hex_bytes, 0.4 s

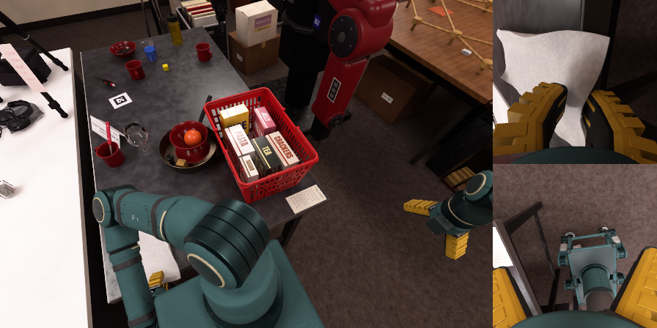R 449 565 191, 0 100 0, 42 0 -91, 87. L -281 841 112, -22 64 73, 19 77 -62, 18. Camera 1612, 0 82 57, 100 0 0

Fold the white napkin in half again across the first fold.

80080080080080080000A8028297BD800800800FC1
